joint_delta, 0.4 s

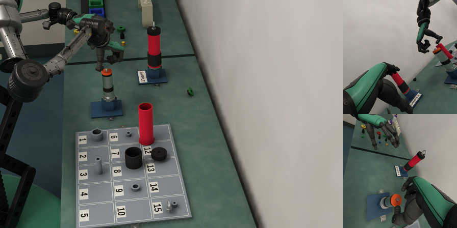R joints -44 46 36 133 54 -65 9, 311 -377 168, -9 2 -100, 99 7 -9, 27, tips 16 18 107, 16 76 108, 6 44 74, -9 40 66, -21 39 60. L joints 30 -7 -31 62 89 -52 -85, 477 -207 159, 10 -71 -70, -9 70 -71, 96, tips 15 12 123, 21 -106 124, 4 -106 125, -12 -107 122, -28 -104 102. Torso joints 342. Base. Camera -990 -1535 1184, 68 46 -58, 56 -83 0

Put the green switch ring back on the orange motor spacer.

R563585513438540488471501t500501500i500500500m500500500l500500500 L501499500498500500499500 B500500500
